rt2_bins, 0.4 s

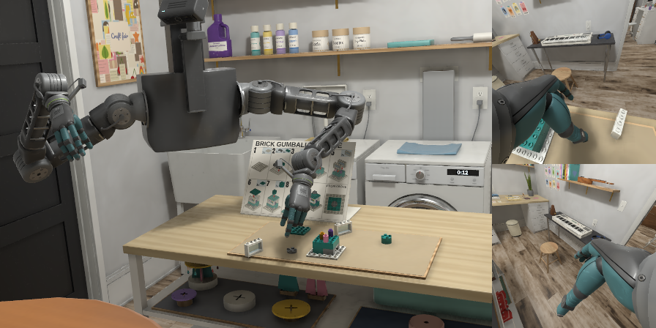R 380 -383 393, 11 41 -91, 97 -26 0, 96, tips 15 -12 123, 21 106 124, 4 106 125, -13 107 122. L 449 162 96, -13 -38 -92, -97 24 4, 51, tips 15 -2 125, 15 -92 126, 7 -44 74, -10 -40 66. Base. Camera 1935 -416 645, -93 29 -21, 31 95 -7

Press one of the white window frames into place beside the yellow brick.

0 128 128 128 128 128 128 0 128 128 128 128 128 128 128 128 128 128 128 128 121 108 123 119 131 72 121 128 128 128 128 128 128 128 128 128 128 128 128 128 128 128
